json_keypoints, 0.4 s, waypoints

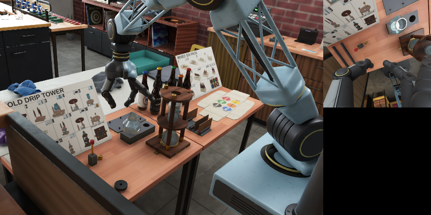R 662 161 269, -2 0 -100, -38 -93 1, 32, tips 0 -29 176, 30 123 159, 0 27 178, -30 125 157. Base. Camera -95 791 772, 58 -67 -46, -72 -69 10
{"arm": {"points": [664.5, 160.5, 389.0, 671.5, 184.7, 268.9, 651.9, 136.8, 269.2], "thumb": [0.0, -28.6, 175.9], "index": [30.3, 122.6, 159.0], "middle": [0.0, 26.6, 178.3], "ring": [-30.3, 124.6, 156.9]}, "base": [0.0, 0.0, 0.000]}

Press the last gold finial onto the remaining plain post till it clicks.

{"arm": {"points": [704.5, 216.7, 281.1, 717.0, 242.5, 161.7, 679.7, 205.9, 161.3], "thumb": [0.0, -28.9, 175.5], "index": [30.3, 125.1, 156.5], "middle": [0.0, 26.5, 178.3], "ring": [-30.3, 125.0, 156.7]}, "base": [-0.2, 0.0, 0.000]}
